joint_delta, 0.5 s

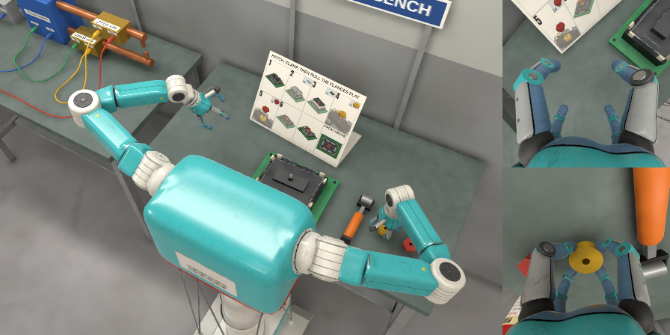R joints 32 71 -44 114 72 -82 23, 379 -370 41, 2 3 -100, 93 37 3, 39, tips 0 -26 123, 26 0 123, 0 26 123, -27 0 123. L joints 41 94 -39 128 -90 51 -46, 425 323 219, 44 -35 -83, -15 -94 31, 94, tips 0 53 124, 54 0 123, 0 -54 123, -54 0 123. Torso joints 509. Base. Camera -478 -401 1522, 48 31 -82, 50 -87 -4

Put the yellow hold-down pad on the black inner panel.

R516468571599547543680485t500517493i476500489m500475488r524500489 L500500500500500500500501t500500500i500500500m500500500r500500500 B500500500
